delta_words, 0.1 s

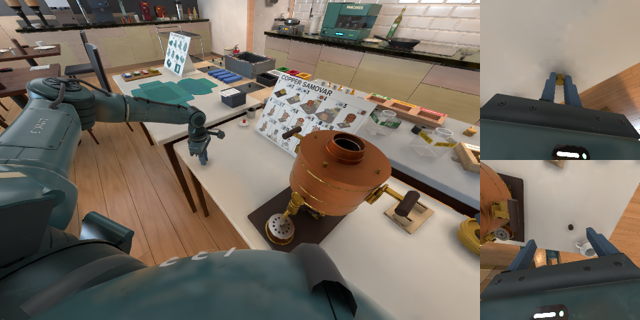R 409 224 79, -1 100 0, 87 1 -49, 98. L -155 489 491, 0 100 0, -18 0 -98, 17. Base. Head 22 45. Camera 506, 0 70 71, 100 0 0

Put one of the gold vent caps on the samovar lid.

L right 3 up 19 near 3 close 9
